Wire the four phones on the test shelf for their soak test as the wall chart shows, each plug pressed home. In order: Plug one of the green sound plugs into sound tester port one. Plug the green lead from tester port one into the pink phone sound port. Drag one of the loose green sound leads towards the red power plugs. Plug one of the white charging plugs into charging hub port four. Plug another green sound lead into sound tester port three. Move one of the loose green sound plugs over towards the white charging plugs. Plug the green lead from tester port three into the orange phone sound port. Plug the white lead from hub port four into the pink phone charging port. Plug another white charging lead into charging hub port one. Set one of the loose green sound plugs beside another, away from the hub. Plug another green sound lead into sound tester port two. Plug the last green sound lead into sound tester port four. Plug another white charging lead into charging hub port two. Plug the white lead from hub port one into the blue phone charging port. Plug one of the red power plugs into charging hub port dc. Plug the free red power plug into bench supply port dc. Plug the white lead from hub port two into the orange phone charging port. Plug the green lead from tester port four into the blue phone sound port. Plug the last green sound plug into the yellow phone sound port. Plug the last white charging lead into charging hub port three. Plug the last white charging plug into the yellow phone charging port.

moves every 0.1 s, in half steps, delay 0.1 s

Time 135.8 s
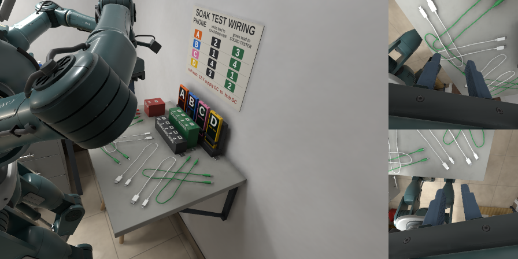C534 R469574378503600505576501435021e478533305 L431606468500597476600500500040e359548503

R521516458500482496500 L535560514483404494500e473524505
R511508477500486498500 L533558512485402492500e469524505
R503504492500492500500 L533556512487402488500
L533554512489404487500
R502500500500500500500 L527548509491414487500
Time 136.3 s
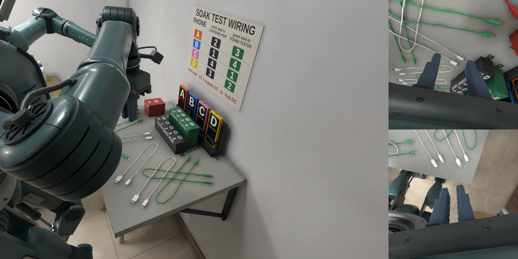C534 R473578369504600507584500446013e476540293 L440623471532592477560499580040e352555504

L521540506493424487500e498526504
L519534508496426485500e504534504
L519532508500426486500e524530503
L517530508501428488500
L517530508504426486500
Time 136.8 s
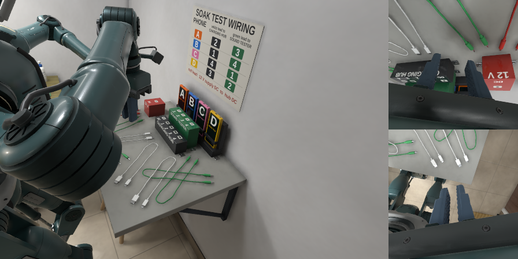C534 R473578369504600506584500446013e476541293 L446633473551586504493499600040e353562505

L515530508506420485500
L513530508506418485500
R500500500 L511528509508424487500e595538481
L509528511509438491500e583534477
L505526509505464494500e548526483
